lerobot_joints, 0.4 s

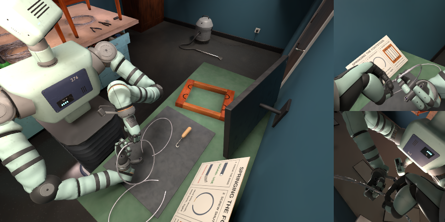R joints 55 23 -83 71 -82 -136 158, 426 -21 287, 51 15 85, -86 17 49, 0, tips 15 33 91, 16 42 92, 6 38 53. L joints 58 23 -36 125 87 -139 122, 428 3 274, -3 -22 -97, -99 13 0, 0, tips 10 -40 90, 19 -29 83, 5 -38 54. Torso joints 261. Base. Camera 720 -182 834, -37 54 -76, 82 58 1
{"right_j1.pos": 55.1, "right_j2.pos": 23.4, "right_j3.pos": -82.8, "right_j4.pos": 71.1, "right_j5.pos": -82.3, "right_j6.pos": -136.4, "right_j7.pos": 158.2, "right_grip.pos": 0, "right_thumb_x.pos": 14.6, "right_thumb_y.pos": 32.9, "right_thumb_z.pos": 90.9, "right_index_x.pos": 16.0, "right_index_y.pos": 42.1, "right_index_z.pos": 92.2, "right_middle_x.pos": 5.8, "right_middle_y.pos": 37.9, "right_middle_z.pos": 52.6, "left_j1.pos": 57.9, "left_j2.pos": 23.0, "left_j3.pos": -36.2, "left_j4.pos": 124.5, "left_j5.pos": 87.0, "left_j6.pos": -138.5, "left_j7.pos": 121.6, "left_grip.pos": 0, "left_thumb_x.pos": 10.2, "left_thumb_y.pos": -39.6, "left_thumb_z.pos": 89.8, "left_index_x.pos": 18.7, "left_index_y.pos": -28.6, "left_index_z.pos": 83.1, "left_middle_x.pos": 5.1, "left_middle_y.pos": -37.7, "left_middle_z.pos": 53.6, "t1.pos": 261.5, "forward.pos": 0.0, "left.pos": 0.0, "turn_left.pos": 0.0}

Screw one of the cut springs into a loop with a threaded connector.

{"right_j1.pos": 55.2, "right_j2.pos": 23.5, "right_j3.pos": -83.4, "right_j4.pos": 71.5, "right_j5.pos": -82.8, "right_j6.pos": -136.3, "right_j7.pos": 157.7, "right_grip.pos": 0, "right_thumb_x.pos": 18.8, "right_thumb_y.pos": 56.0, "right_thumb_z.pos": 70.7, "right_index_x.pos": 21.0, "right_index_y.pos": 22.2, "right_index_z.pos": 74.2, "right_middle_x.pos": 5.8, "right_middle_y.pos": 37.9, "right_middle_z.pos": 52.7, "left_j1.pos": 61.9, "left_j2.pos": 25.0, "left_j3.pos": -35.6, "left_j4.pos": 118.7, "left_j5.pos": 100.3, "left_j6.pos": -139.2, "left_j7.pos": 124.6, "left_grip.pos": 0, "left_thumb_x.pos": 19.2, "left_thumb_y.pos": -59.7, "left_thumb_z.pos": 72.3, "left_index_x.pos": 20.8, "left_index_y.pos": -21.5, "left_index_z.pos": 76.9, "left_middle_x.pos": 5.1, "left_middle_y.pos": -37.7, "left_middle_z.pos": 52.9, "t1.pos": 261.7, "forward.pos": 0.1, "left.pos": -0.2, "turn_left.pos": 0.0}
